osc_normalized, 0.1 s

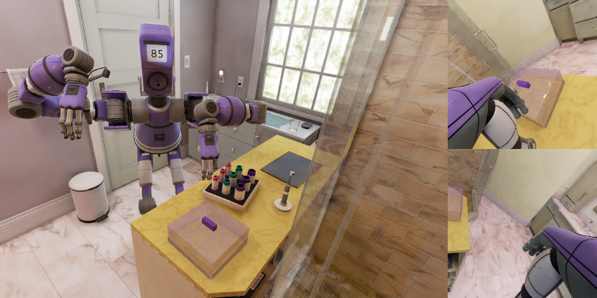R 419 -251 289, 0 0 -100, 99 -14 0, 96, tips 15 -12 123, 21 106 124, 4 106 125, -13 107 122. L 545 134 155, 0 0 -100, -100 4 0, 41, tips 15 -19 124, 24 -74 125, 7 -75 125, -10 -40 66. Base. Camera 1219 -38 621, -84 29 -47, 29 95 8

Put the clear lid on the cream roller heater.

[0.000, 0.000, 0.000, 0.000, 0.000, 0.000, -1.00, 0.000, 0.000, 0.000, 0.000, 0.000, 0.000, 0.000, 0.000, 0.000, 0.000, 0.000, 0.000, 0.000, 0.000, 0.000, 0.000, 0.000, 0.000, 0.16, 0.000, 0.000, 0.000, 0.000, 0.000, 0.000, 0.000, 0.000, 0.000, 0.000, 0.000, 0.000, 0.052, -0.090, -0.004]
